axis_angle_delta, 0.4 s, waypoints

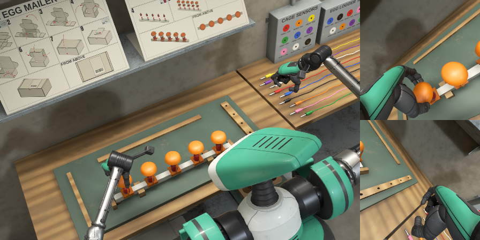R 532 -396 182, 1 1 -100, 90 43 1, 18, tips 17 24 107, 17 70 108, 6 44 74, -10 40 66, -21 39 59. L 503 300 130, -5 2 -100, -100 -2 5, 47, tips 15 -14 124, 24 -76 125, 5 -77 125, -10 -43 56, -22 -42 51. Base. Camera -424 447 1306, 65 -27 -71, -46 -88 -9

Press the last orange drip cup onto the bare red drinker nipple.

right position: -0.1 0.0 0.0; gripper: 1.8; thumb: 0.0 0.0 0.0; middle: 0.0 0.0 0.1; ring: 0.0 0.0 0.0; little: 0.0 0.0 0.0
left position: -0.1 0.0 0.2; rotation: 0.27 0.89 -0.37 0.1; gripper: 3.3; thumb: 0.3 -3.2 -0.8; index: -0.1 1.6 -0.3; middle: 0.1 1.5 -0.4; ring: 0.0 0.1 0.0; little: 0.1 0.1 0.0
base: 0.0 0.0 0.0
